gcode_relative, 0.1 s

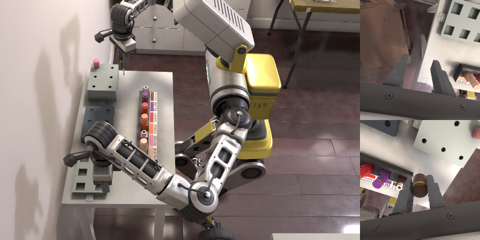R 410 -153 188, 1 0 -100, 59 -81 1, 23. L 421 377 207, 0 0 -100, 0 -100 0, 40. Base. Camera 301 938 1153, -8 -64 -76, -100 3 8

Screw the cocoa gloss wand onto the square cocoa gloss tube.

T1 G91 G1 X-19.6 Y7.0 Z-2.3 A0.0 B0.0 C7.5 S18.4
